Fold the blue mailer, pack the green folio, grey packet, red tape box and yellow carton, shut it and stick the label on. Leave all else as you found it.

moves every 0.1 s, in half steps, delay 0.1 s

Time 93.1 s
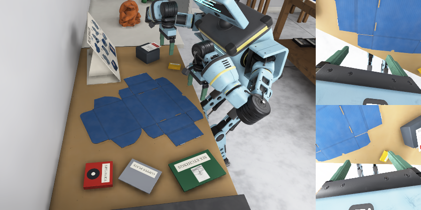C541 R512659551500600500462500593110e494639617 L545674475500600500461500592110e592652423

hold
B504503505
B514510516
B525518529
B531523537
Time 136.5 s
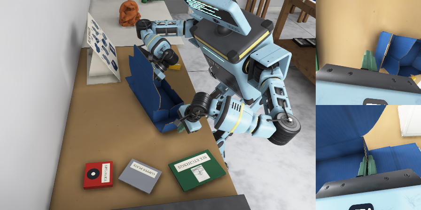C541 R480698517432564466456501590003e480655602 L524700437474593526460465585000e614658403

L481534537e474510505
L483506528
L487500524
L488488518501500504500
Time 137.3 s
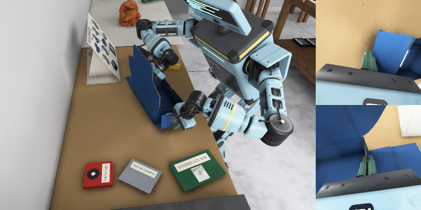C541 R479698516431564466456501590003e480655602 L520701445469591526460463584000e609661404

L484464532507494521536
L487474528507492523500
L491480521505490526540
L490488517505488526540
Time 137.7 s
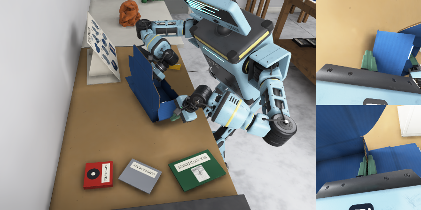C541 R479698517431564466456501590003e480655602 L517694451453584527462453580004e612661404

L490496517507490523540
L493500511504494516500
hold
hold
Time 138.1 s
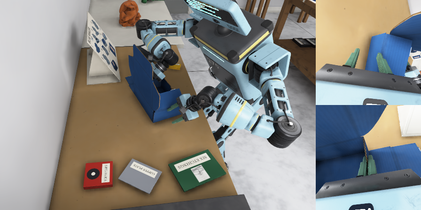C541 R479698517431564466456501590003e480655602 L516693454440576526464446576051e617663403

hold
L495486507501498504500
L490474515499496506500e488490500
L483478526499496506500e478494501
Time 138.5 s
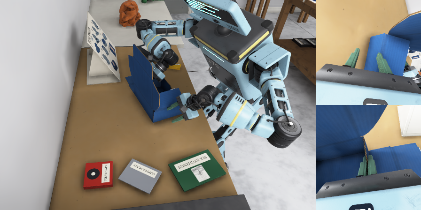C541 R479698517431564466456501590003e480655602 L516691455438575525465445576051e617663403

L479492539497496506505e461506507
R500522498 L468498563486496500500e417506515
R501522496504498498505 L457502590475498493500e369500529
R505522491500494498505 L461508576464500488500e369490535
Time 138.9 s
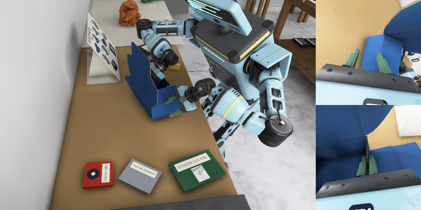C541 R478698518430565470460499592009e480655602 L512688462436575516462451579051e609662405

R514524482498486496505 L476514545460500487500e397486533
R522522479499482494505 L485518526466502490500e425486530
R520520479497484494505 L485524524475502493494
R514518482496486497505 L488532518481502494500
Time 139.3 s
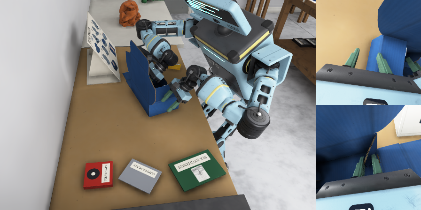C541 R479699518430566471460498592019e480655601 L510689468442581493458477588053e589658410

R499516492496492501505 L496546502480502488481
L503556490477502481500
R496512499498500502505 L509544477475500477480
R496512499498500502505 L509534479477500477500
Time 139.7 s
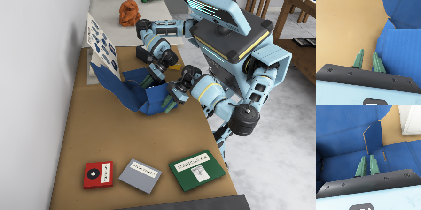C541 R480699517433566467456500590008e480656602 L509697468449584481458495590020e582659414

R496512499498502502505 L508530481481500480500
R496512499498502502505 L504534485488498487500
R496512497498500502505 L502540488493498493507
R496512497498500502505 L498546488e498512502
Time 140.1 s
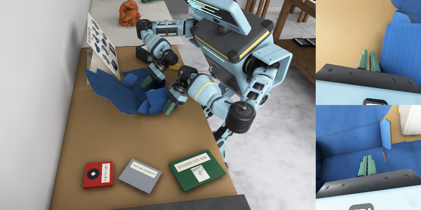C541 R480699517433566467456500590001e480656602 L511699466457587474458506591008e579658416

R494512499498502502490 L498552488
L498558486
L500562486486498498493
L500560484
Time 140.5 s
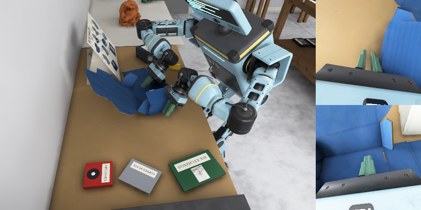C541 R480699517433566467456500590000e480656602 L511702467458588479458502591014e580659415

hold
hold
R496504497500500500500 L496502497500500500500
hold
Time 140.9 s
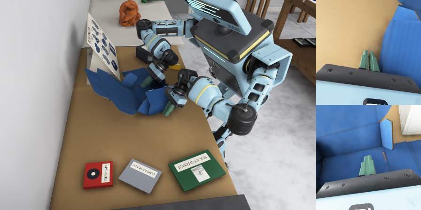C541 R480699517433566467456500590000e480656602 L511703467459589482458499591005e580660415

hold
hold
hold
hold
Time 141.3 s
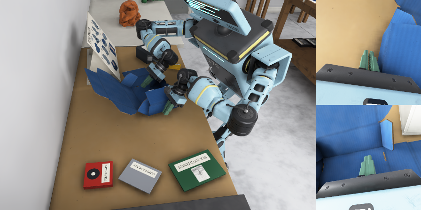C541 R480699517433566467456500590000e480655602 L510702467458589483458497591005e581660415

hold
L510498481492500499511
L521484459
L531462440
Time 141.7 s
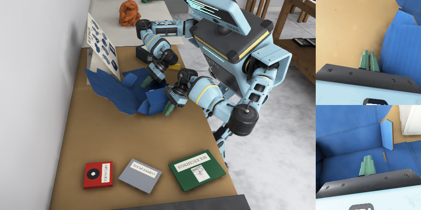C541 R480699517433566467455500590000e480655602 L511701465459589482458499591011e581659414

L540442432496504502514e572462463
L564442462498516498500e578460464
L583452501497530494500e569468473
L583466534495548489500e547476486
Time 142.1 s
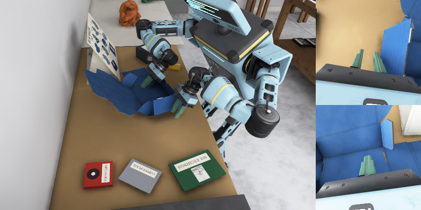C541 R480699516433566466455500589000e480655602 L522690455457589483465501594030e595653407

L571474553492562487500e526478495
L559482569492568485500e502482500
L548486578494570485500e481484507
L527492585494570483500e449488515
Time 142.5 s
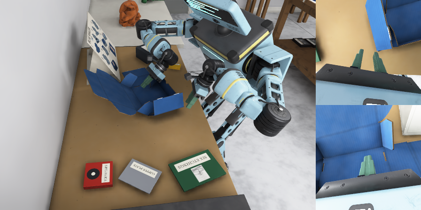C541 R480699517433566467455500590000e480655602 L537684466461592496509508599030e602648405

L503494588494572485500e425490528
L479498587494572485500e410492538
L464500581494570485500
L455504576494568485500
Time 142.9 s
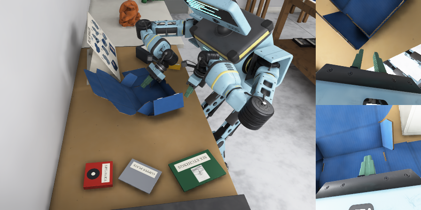C541 R480699517433566467456500590000e480655602 L537683485474596509559509580030e588645410

L449506573494566487500
L433506559495556489500
L421506544497540492500
L445504523499522496500
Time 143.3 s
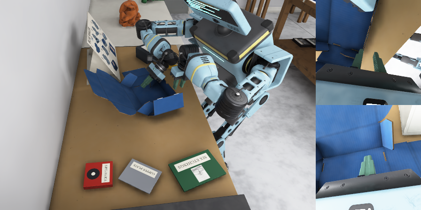C541 R480699517433566467456500590000e480655602 L524684499488599513588504547030e569646423

hold
L498500498
hold
hold
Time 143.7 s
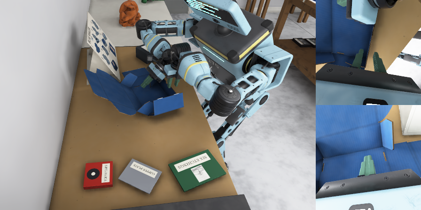C541 R480699516433566467455500590000e480655602 L520685501490599513591503541030e564646428

L506534499499498496496
L510570497499496492482e503530496
L506592497
L502594498500498498477
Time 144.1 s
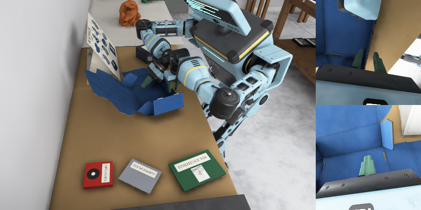C541 R480699516433566467455500590000e480656602 L521694500493599513590501543030e564650427

L502578500
R498502500502500498500 L500554500
R494488499512502480500 L500528500
R490470497521506461514
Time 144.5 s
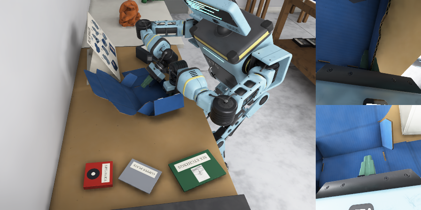C541 R480699517435569468455500590000e480655602 L521707500493599513590501543004e565658427

R486448498528504448500 L500516500
R478432501527502442534 L500516500500500498500
R457432510523500447500
R434446519522500453500
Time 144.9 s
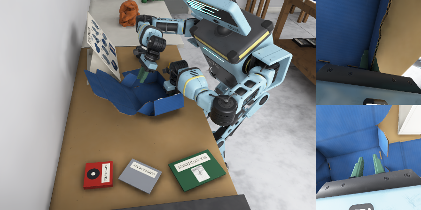C541 R476686517465592484458500591034e479647601 L521707500492599512590502543004e565658427

R417468529522500455500
R418486535519500459500
R447496525511500476500
R481500510505500491500
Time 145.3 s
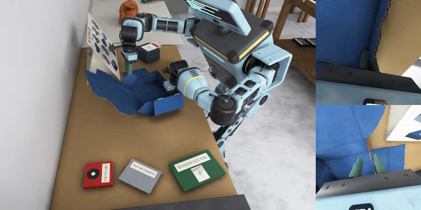C541 R462680523493600496457500590034e479643598 L521707500492599512590502543004e565658427

hold
R498502500
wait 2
R496502499
R496504499
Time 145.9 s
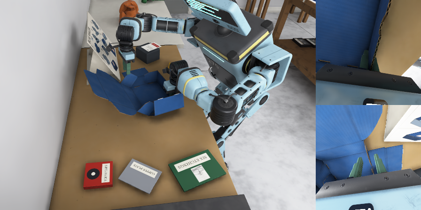C541 R459680524497600498457500590034e479643597 L521707500492599512590502543004e565658427

hold
hold
hold
R500528500500500500496
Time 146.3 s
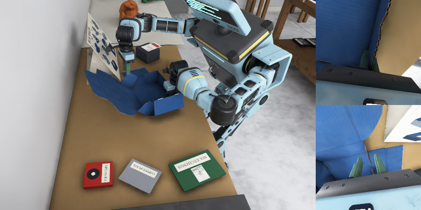C541 R459680524497600498457500590034e479643597 L521707500492599512590502543004e565658427

R500556500
R500562498502498500496
R499548496502498500496
R501528496
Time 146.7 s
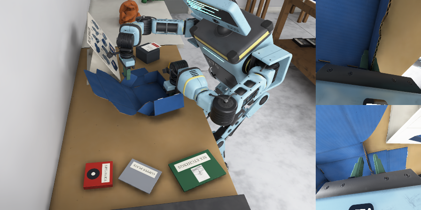C541 R459690524497600499457499590026e479647598 L521707500492599512590502543004e565658427

R500512498500500500496
hold
R498500498500500500496
hold
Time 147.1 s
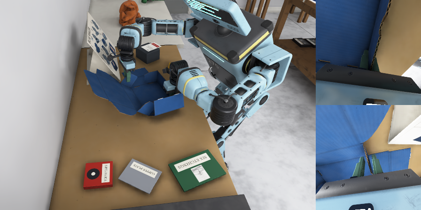C541 R460693523497600499457499590018e479649598 L521707500492599512590502543004e565658427

R500500500500500500496
hold
R498502500500500500496
hold
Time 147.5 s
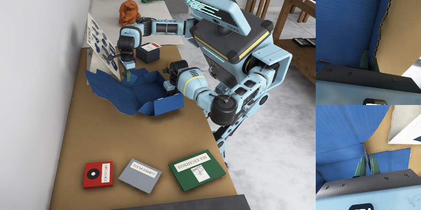C541 R460692523497600499457499590010e479649598 L521707500492599512590502543004e565658427

R498502498500500500497
hold
R498502500500502500497
hold
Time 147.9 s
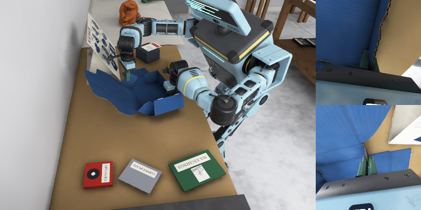C541 R460693523497600499457500590003e479649597 L521707500492599512590502543004e565658427

R497500504
R503498506499500504500
R511496509497500508500
R522496511496500515505e502492528
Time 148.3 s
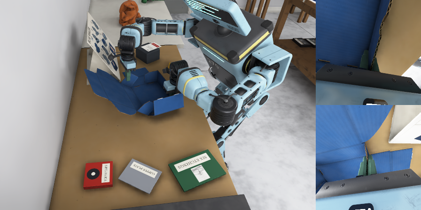C541 R461692523495600497457501591002e479649599 L521707501492599512590502543004e565658427

R530500514494498515500e503492538
R538506515492496517500
R542514517492496517505
R542522517492496517500
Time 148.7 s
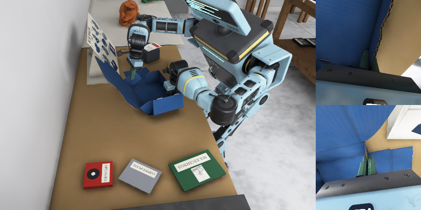C541 R466692527480598491458500591003e480649607 L521707501493599512590501543004e565658427

R538530515494498517505
R532532510494498515500
R523532507495498511500
R512526502499496504500
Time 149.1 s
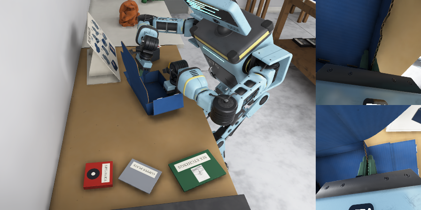C541 R473696530467593484458500591003e481651614 L521707501493599512590502543004e565658427

R506518499
hold
R499512496502498498500
R499512496
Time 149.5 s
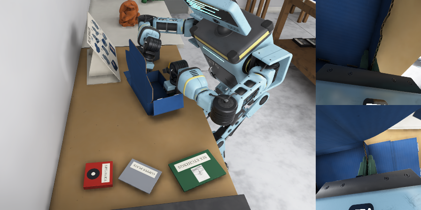C541 R474697530465592484458500591003e482652615 L521707501493599512590502543004e565658427

hold
R500512498500498502500
R500508502493502521500
R503504506481504541500
R505504507476504551500
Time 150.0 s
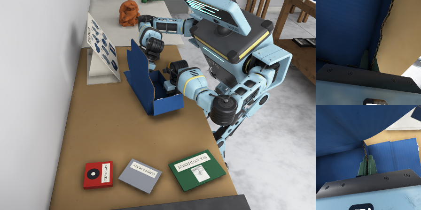C541 R474697530455587480459500591003e482653616 L521707501493599512590502543004e565658427

R509510507478502549500e505526511
R509516505486500534500
R510522503494498515500
R510526503499498504500
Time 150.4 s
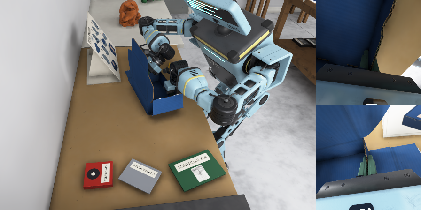C541 R475698532431566471461500592003e483658619 L521707501493599512590501543004e565658427

R510528503 L498514498500500498518
L498502498
L491482495500498500500
R494500497498500502500 L498502500500500500500
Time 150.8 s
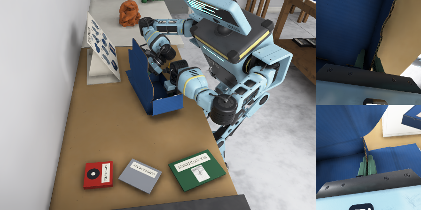C541 R476698532430565470461500592003e483659619 L521707501494599512590501543022e565658427

L504510503500502500500
hold
hold
hold
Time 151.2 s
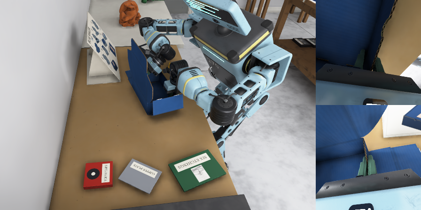C541 R475698532430565470461501592003e483659619 L522707501494599512591501542022e565658427

R500510500 L500488500
R500514500 L500470500
R498516500500500500500 L500434500
L500404498500500500530
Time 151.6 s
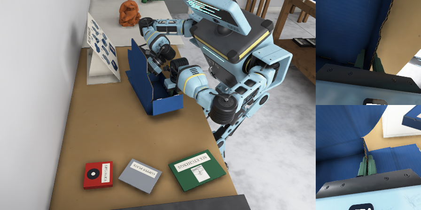C541 R475698532430564470461501592003e483659619 L522703501494599512591501542022e565657427

L511390493502498500500e503438494
L526398483504492499500e520440481
L546434468512472502500
L561474456523450505500
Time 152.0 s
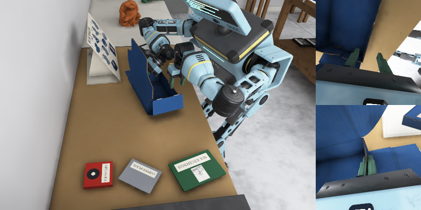C541 R475698532430564470461501592003e483659619 L526681498492599514588500547052e566645425

L566500445529440506500
L559504438531438506500
L541506428531438504500
L524508418531438504500
